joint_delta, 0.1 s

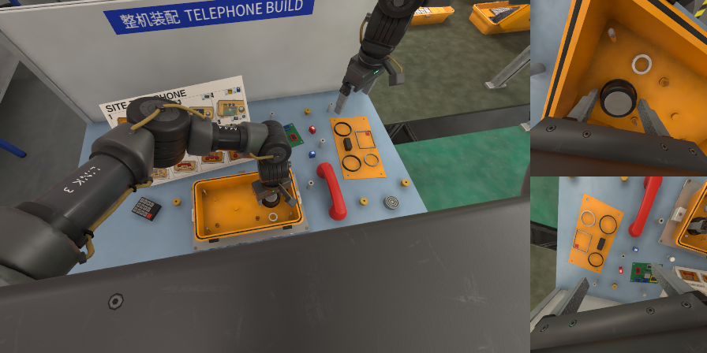R joints 106 39 -121 94 -68 11 113, 551 -341 1073, 0 0 -100, -50 87 0, 110. L joints 68 -15 -114 73 -67 -15 15, 386 -76 842, 0 1 -100, -27 96 0, 70. Torso joints 884. Base. Camera 112 -11 1559, 44 -8 -90, -17 -99 0

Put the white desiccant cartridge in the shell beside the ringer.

R500500500499500500499460 L525511525543470503537500
